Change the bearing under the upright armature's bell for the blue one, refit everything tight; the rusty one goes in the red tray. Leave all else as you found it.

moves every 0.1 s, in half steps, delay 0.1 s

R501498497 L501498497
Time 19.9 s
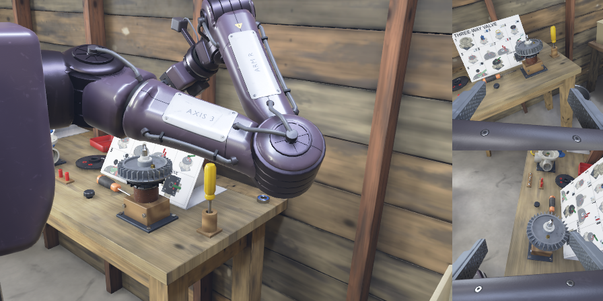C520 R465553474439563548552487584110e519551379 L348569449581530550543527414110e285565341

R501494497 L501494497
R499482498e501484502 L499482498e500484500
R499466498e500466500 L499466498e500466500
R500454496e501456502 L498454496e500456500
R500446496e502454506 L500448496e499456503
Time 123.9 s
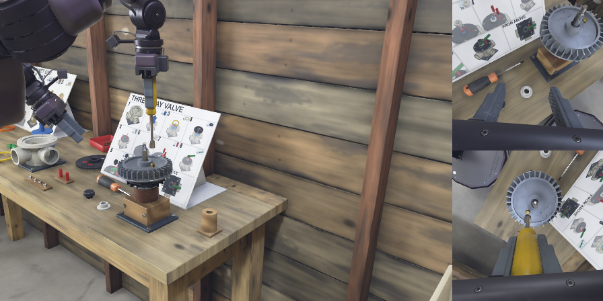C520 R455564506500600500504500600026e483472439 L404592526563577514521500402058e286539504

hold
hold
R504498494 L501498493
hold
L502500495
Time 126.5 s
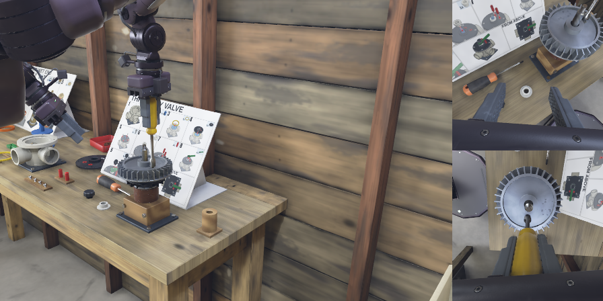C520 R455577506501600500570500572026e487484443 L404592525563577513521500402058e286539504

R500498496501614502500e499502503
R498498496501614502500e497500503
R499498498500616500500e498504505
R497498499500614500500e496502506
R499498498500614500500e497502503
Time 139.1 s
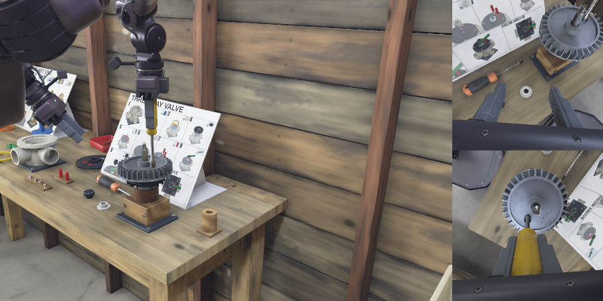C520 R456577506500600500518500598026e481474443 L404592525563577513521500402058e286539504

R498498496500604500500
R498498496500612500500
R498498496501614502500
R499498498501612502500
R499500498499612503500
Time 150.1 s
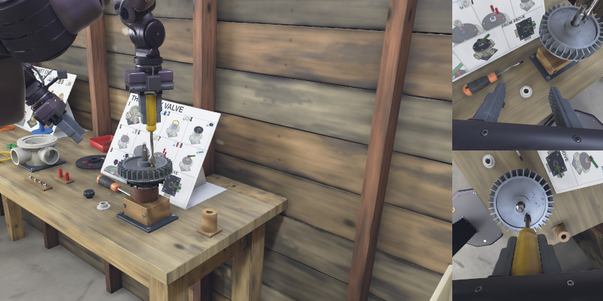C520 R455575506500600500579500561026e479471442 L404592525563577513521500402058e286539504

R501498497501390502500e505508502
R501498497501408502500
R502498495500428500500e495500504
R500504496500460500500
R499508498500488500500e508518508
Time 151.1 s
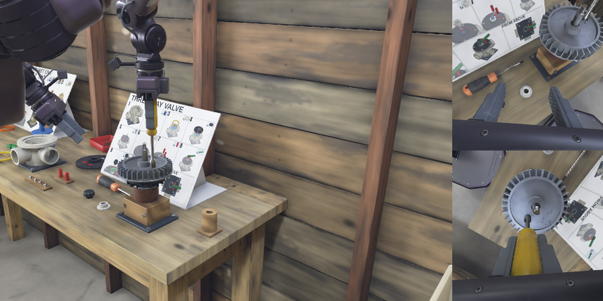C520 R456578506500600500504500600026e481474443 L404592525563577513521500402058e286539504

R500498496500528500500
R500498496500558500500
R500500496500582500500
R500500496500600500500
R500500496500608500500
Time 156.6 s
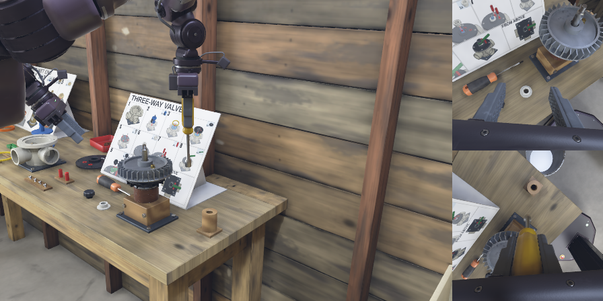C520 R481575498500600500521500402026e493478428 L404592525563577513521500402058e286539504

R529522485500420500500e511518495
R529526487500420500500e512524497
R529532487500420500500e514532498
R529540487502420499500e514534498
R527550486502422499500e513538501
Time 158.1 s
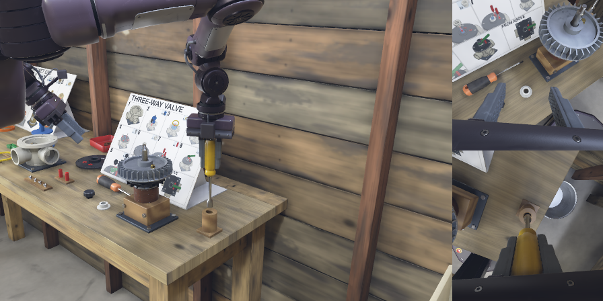C520 R493600493500600500598500481026e500497427 L404592525563577514521500402058e286539504

R496520495
R498522494
R500522496
R499526498
R497534499
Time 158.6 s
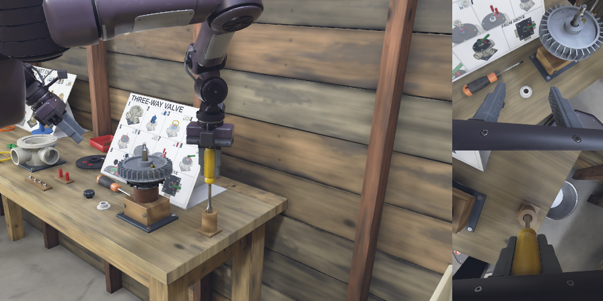C520 R493607493500600500598500481026e500501428 L405592525563577514521500402058e286539504

R498540496
R498542496
R498530496
R499518498500500500530
R499508498
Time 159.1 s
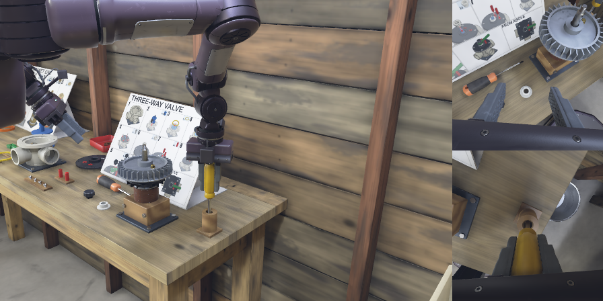C520 R493616493500600500598500481026e499506430 L405592525563577514521500402058e286539504

R498502496
hold
R499500498
hold
hold
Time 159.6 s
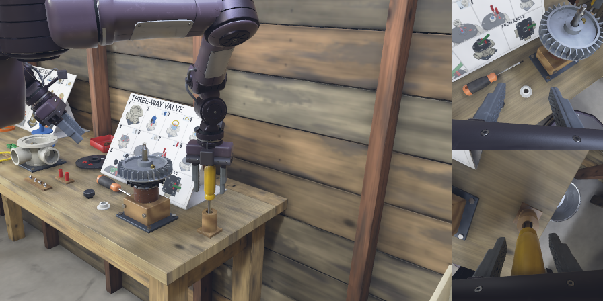C520 R493617493500600500598500481056e499506431 L405592525563577513521500402058e286539504

hold
hold
hold
hold
R500500500
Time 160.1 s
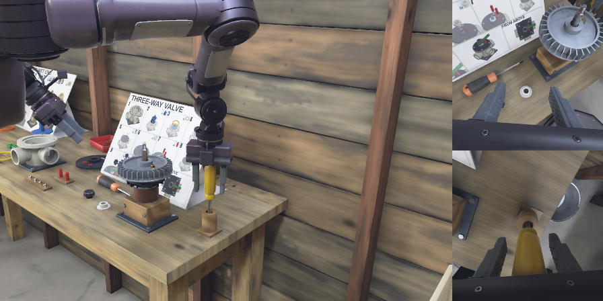C520 R493617493500600500598500481056e499506430 L405592525563577514521500402058e286539504

hold
hold
hold
R498476496 L503516497500498500490
R499454498 L507536497
R499440498 L514558496500498500500
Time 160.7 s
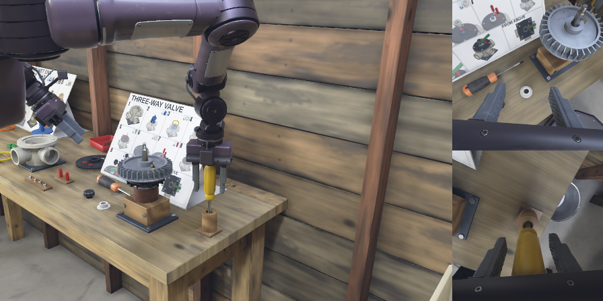C520 R493613493500600500598500481056e500504429 L405595525563577514522500402058e287541503

R498434496 L518576497500496500500
R499430498 L521590498500494500500
R499428498501500502500e501466487 L522596499501494502500
R493418490509500500500e509462459 L519590498501494502500
R489408481522502499500e518468420 L514578496500494500500
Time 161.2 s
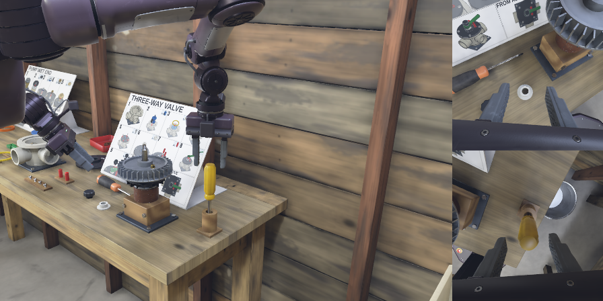C520 R493595493500600502598500481056e502494422 L411618525561577516525500403048e294554499

R486398469535502500500e521480378 L508558494500496500500
R483392461546502500500e515500349 L505536496
R481398460551504502500e504526337 L501518497500498500500
R481414460548504501500 L499506498
R485446471538502501500
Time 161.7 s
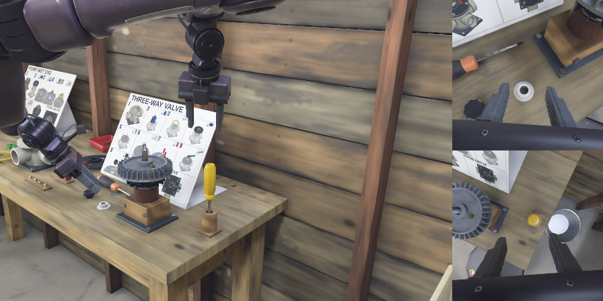C520 R489567484500592539598508480056e504497381 L413630524561578517528499404048e297558497

R490476482526502500500
R493492494513502501500
hold
hold
hold
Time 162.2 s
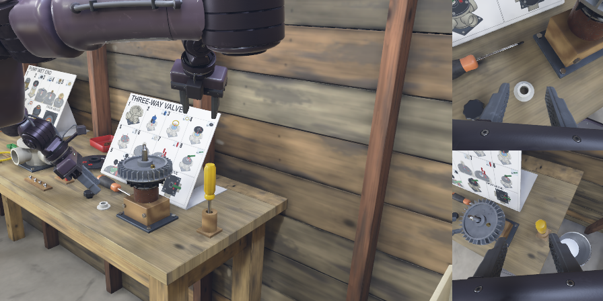C520 R487562481500584554597512481056e501503370 L413630525560578517528499404048e297558497

hold
R498498496
R498498496 L497498499
R498500496
hold
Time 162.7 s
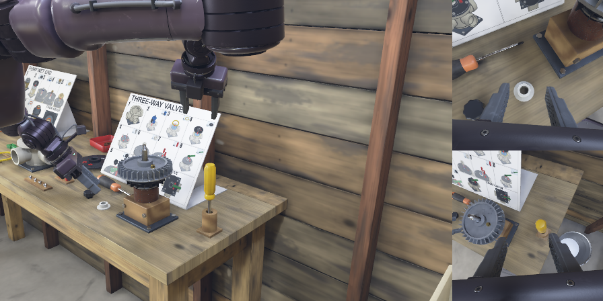C520 R487562480500584554597512480056e501504370 L413630525561578517528499404048e297558497

hold
hold
L506516504
L517532508503500501500
R497498499 L519544509
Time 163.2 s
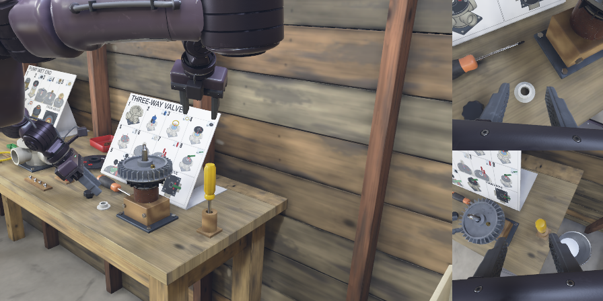C520 R487562480500584554597512480056e501504370 L415633526560578518528500404048e300560497

L515548509
L509540505
L500528500500500500460
L497516499500500500460
L497506499500500500460
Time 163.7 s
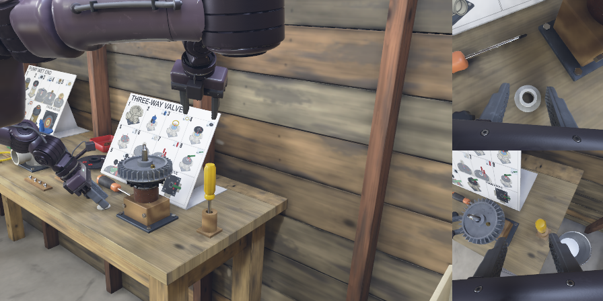C520 R487562480500584554597512480056e501504370 L417643527560578518528500404042e305564496

L497500499500500500460
L499500498500500500472
hold
hold
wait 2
L497488499
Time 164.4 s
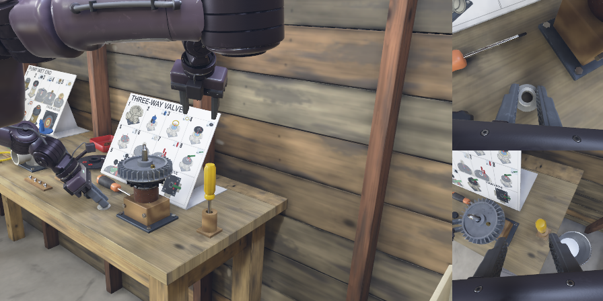C520 R487562480500584554597512480056e501504370 L417643527560578518528500404023e305564496

L497474499
L498450501
L501428502
L508406503
L517392508e503484523
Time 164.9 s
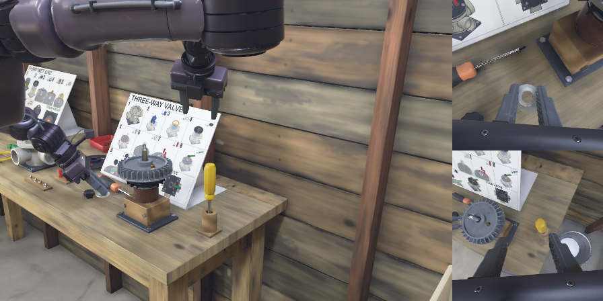C520 R487562480500584554597512480056e501504370 L418627528560578518528501404023e302560499

L528388514e523490527
L538388518
L550394520500502500500
L561400519
L570408511500502500500
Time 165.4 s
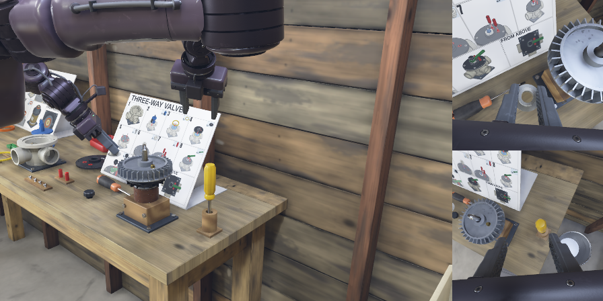C520 R487562480500584554597512480056e501504370 L430598533560578518527501404023e314557509

L576418495500502500500
L573436466500502500500
L563454438500502500500
L546478419500502500500
L530496413500502500500e546518485
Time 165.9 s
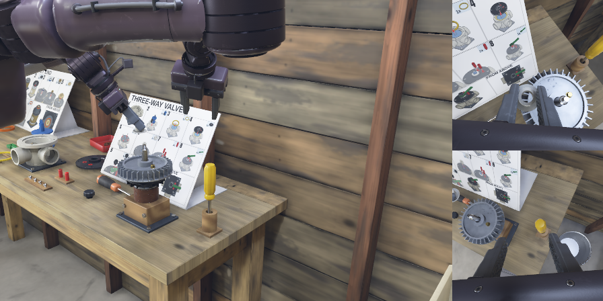C520 R488562480500584554597512480056e501504370 L449584522560578516526500403023e336556514

L516512432
L506518458500502500500
L500512480
hold
hold
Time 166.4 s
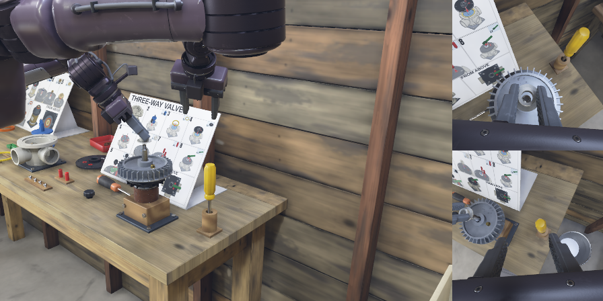C520 R487562480500584554597512480056e501504370 L451587511560578516524501403023e339559511

hold
L497508499
L497516499
L496516500
L496512502
L496510500499500498500
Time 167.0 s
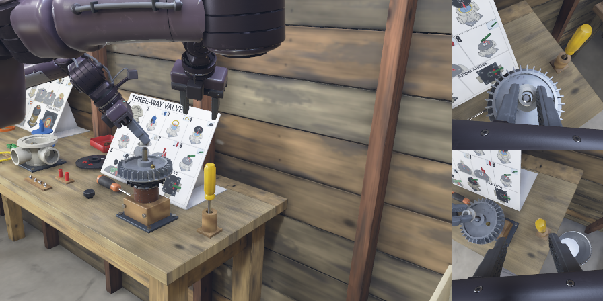C520 R487562480500584554597512480056e501504370 L451590511560578516524501403023e337560510

L497510499
L497512499
L497512499
L497512499
L497514499
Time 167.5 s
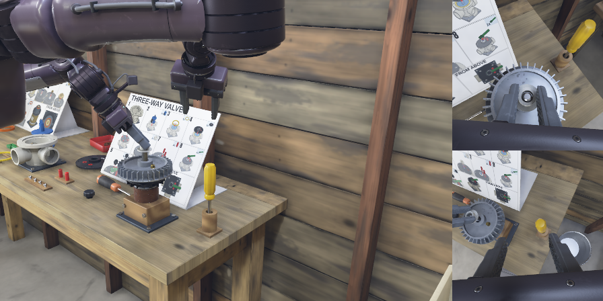C520 R487562480500584554597512480056e501504370 L451592512561578515524500403023e336560510

hold
hold
hold
hold
L497510499
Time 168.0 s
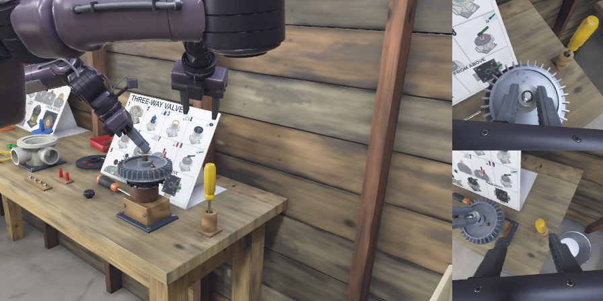C520 R487562480500584554597512480056e501504370 L451595511561578515524500403023e335561509

L497524499
L498526501
L497518499
L497516499
L497516499
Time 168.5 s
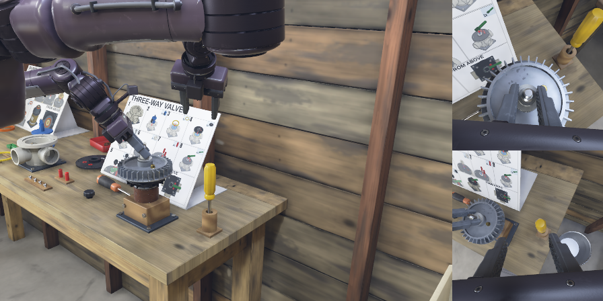C520 R487562480500584554597512480056e501504370 L451599511561578515524500403023e333562509

L497522499
L497528499
hold
hold
hold
